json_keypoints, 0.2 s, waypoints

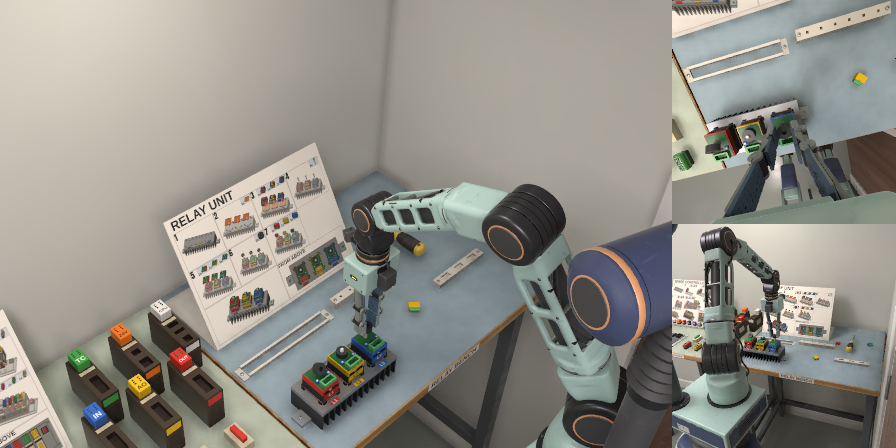R 494 89 140, 0 0 -100, 11 -99 0, 23. Base. Camera -337 883 1382, 58 -49 -65, -62 -78 4
{"arm": {"points": [494.2, 89.6, 259.6, 491.6, 110.7, 139.5, 496.4, 67.9, 139.6]}, "base": [0.0, 0.0, 0.000]}

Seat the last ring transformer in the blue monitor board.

{"arm": {"points": [494.5, 90.3, 247.0, 492.1, 109.4, 126.9, 496.5, 70.3, 127.1]}}
